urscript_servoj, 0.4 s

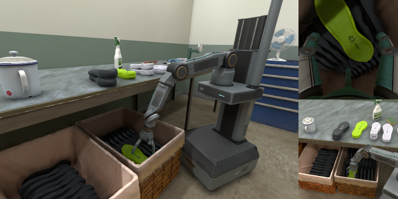R joints 1 94 62 -35 18 65, 651 -47 331, 17 -14 -98, 73 -65 22, 142, tips 0 -82 147, 71 41 147, -71 41 146. Torso joints 349. Camera 991 733 979, -41 -85 -33, -90 43 3
servoj([0.0225, 1.6436, 1.0860, -0.6071, 0.3121, 1.1313])
rq_move(0)
set_thumb([0.000, -0.082, 0.147])
set_index([0.071, 0.041, 0.147])
set_middle([-0.071, 0.041, 0.146])
set_torso([0.349])

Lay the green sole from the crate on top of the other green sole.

servoj([0.0217, 1.8260, 0.8381, -0.5458, 0.3767, 1.0331])
set_thumb([0.000, -0.082, 0.146])
set_index([0.071, 0.041, 0.146])
set_middle([-0.071, 0.042, 0.147])
